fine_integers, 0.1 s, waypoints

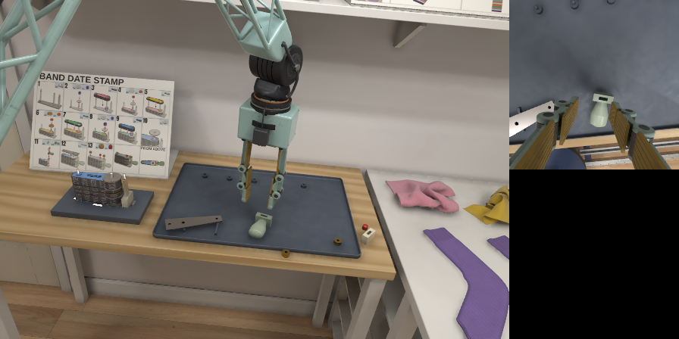R 676 -401 102, 0 2 -100, -26 -97 -2, 56. Base. Camera -104 -395 644, 86 1 -52, 6 -100 8
67633,-40088,10174,-30954,4066,20,5626,0,0,0

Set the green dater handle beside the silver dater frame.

67557,-41668,9375,-31137,4644,4,5626,2,-18,-2
